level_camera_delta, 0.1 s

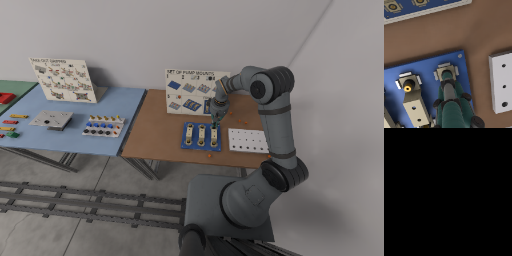R 149 673 481, 1 100 0, 91 -1 42, 13. Base. Head 5 56. Camera 1588, 0 83 56, 100 0 0

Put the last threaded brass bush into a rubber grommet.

R500503501501499501487 B500500500
